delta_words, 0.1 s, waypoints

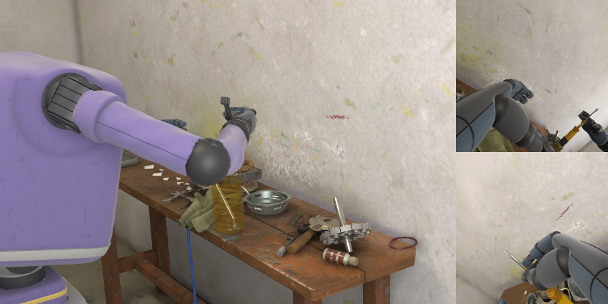R -16 434 1927, -52 1 86, 86 5 52, 0, tips 17 29 106, 26 44 106, 7 44 106. L -204 521 2139, 59 -1 -81, -81 2 -59, 83, tips 17 11 104, 26 -92 107, 7 -92 107. Camera 1369, -1 27 96, 100 6 0

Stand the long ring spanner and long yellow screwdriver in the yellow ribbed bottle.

R left 18 down 19 away 9 tipnear 2 ccw 3 tipright 6t505536481i500478485m500488493 L right 0 tipaway 0
